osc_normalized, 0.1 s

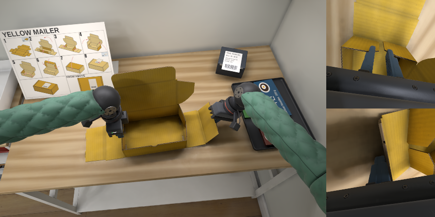R 677 -580 21, 5 53 -85, 6 85 53, 0. L 703 -237 76, 0 0 -100, 100 -7 0, 24. Base. Camera 298 -343 832, 52 -8 -85, -22 -97 -4

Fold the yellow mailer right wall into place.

[0.005, 0.048, 0.087, -0.014, -0.093, -0.064, 0.78, -0.002, 0.000, 0.002, 0.000, 0.000, 0.000, 0.53, -0.001, 0.000, -0.001]
